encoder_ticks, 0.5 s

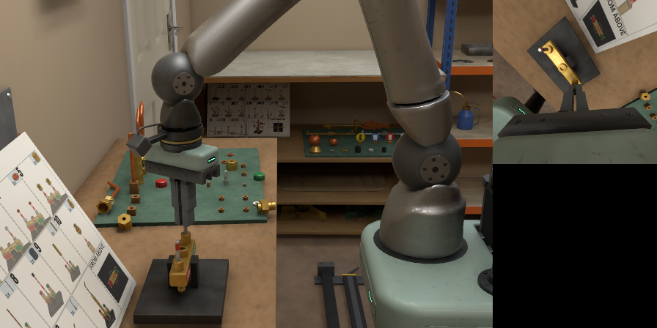R joints -3 13 18 115 -5 52 -37, 444 137 117, 0 0 -100, 87 -49 0, 4. Torso joints 477. Base. Camera 291 1065 549, 5 -94 -35, -100 -5 -2
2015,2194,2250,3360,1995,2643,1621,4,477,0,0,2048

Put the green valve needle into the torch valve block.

2014,2198,2249,3363,1993,2636,1623,1,477,0,0,2048
